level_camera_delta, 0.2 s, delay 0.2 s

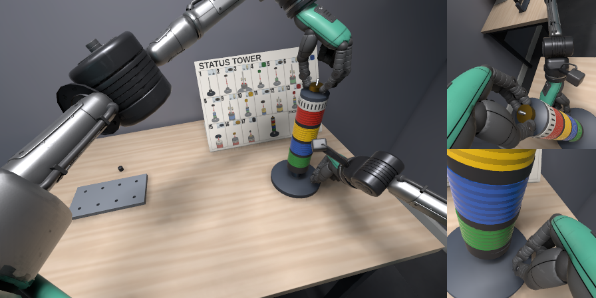R 219 467 382, -34 92 20, 47 -1 88, 0, tips 13 42 123, 17 50 125, 6 45 63, -10 43 56, -22 42 51. L 176 199 408, 1 100 2, -84 0 55, 19, tips 16 -29 124, 24 -63 125, 6 -63 125, -9 -41 57, -21 -41 52. Base. Head 25 33. Camera 1258, -5 66 75, 100 7 0

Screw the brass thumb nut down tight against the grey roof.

R502515499498500499500t504521491i505478489m500500500r500500500l500500500 L501502503499500502485t498491498i499504499m500505499r499499499l500499499 B500500500
